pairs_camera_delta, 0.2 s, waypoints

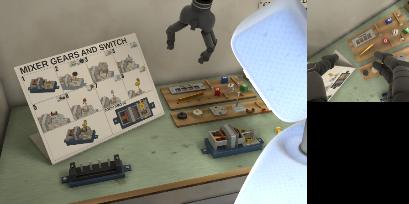R 119 -174 1201, -13 64 75, 93 35 -13, 92, tips 0 -63 177, 15 51 178, -15 51 178. Base. Camera 662, -5 -87 -50

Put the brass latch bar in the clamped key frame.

position x=+0 y=+21 z=+17 rotation rx=-6.5 ry=+10.1 rz=+6.2 grip=-18 thumb thumb_x=+0 thumb_y=+9 thumb_z=+0 index index_x=+0 index_y=-12 index_z=+0 middle middle_x=+0 middle_y=-12 middle_z=+0 | base forward=+0 left=+0 turn_left=+0.0
